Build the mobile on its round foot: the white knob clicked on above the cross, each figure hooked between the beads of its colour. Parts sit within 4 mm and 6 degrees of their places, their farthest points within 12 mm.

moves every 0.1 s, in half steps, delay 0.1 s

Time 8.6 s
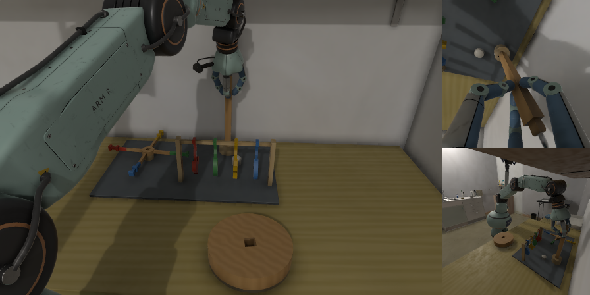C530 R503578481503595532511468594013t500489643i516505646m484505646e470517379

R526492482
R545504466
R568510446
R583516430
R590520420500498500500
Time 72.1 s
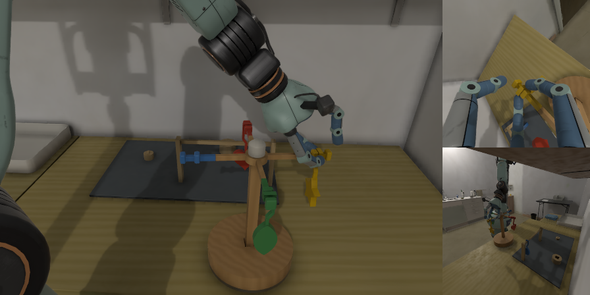C530 R544568373566574507426567494035t500473647i519516645m481515645e454464325

Ri505497502m496498502
hold
R497498500t500497500i504501501m496501501
R496490499
R493476500t500498500
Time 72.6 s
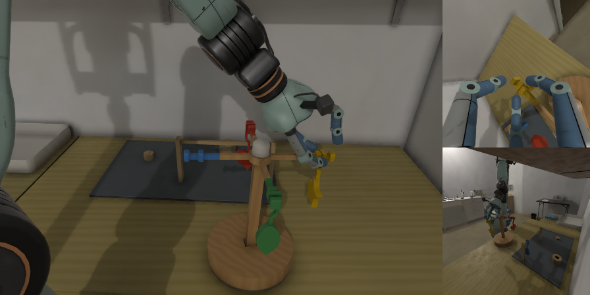C530 R543567372566575507426567494042t500471647i525514647m475514647e453464324

R486460502m499501500
R479450512
R471450536498502499500
R464458565
R459476592500504500500
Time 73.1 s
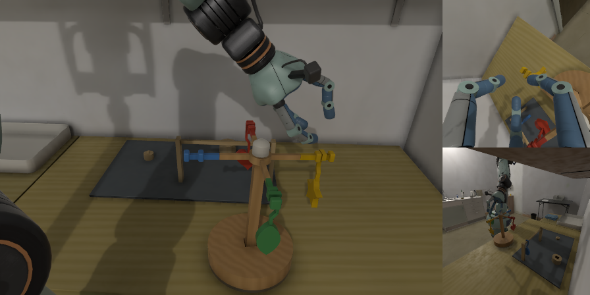C530 R536556380567574506426567494044t500470647i526515647m474515647e448462321

R460494607500506500500
R460512613500506500500
R460528610500506500500
R458542606500506500500
R457552600500506500500
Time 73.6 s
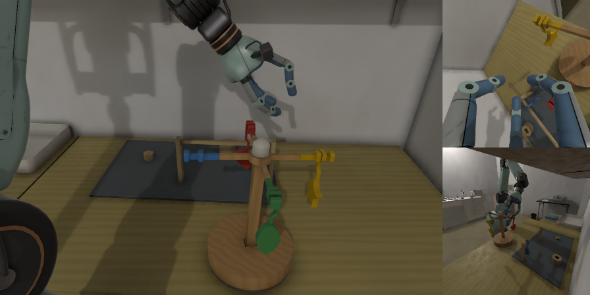C530 R524561412567574500426567499044t500470647i526515647m474515647e452470340

R459564594500506500500
R461574586501504498500
R468582576503504500500
R475586564502504501500
R488580546500504500500
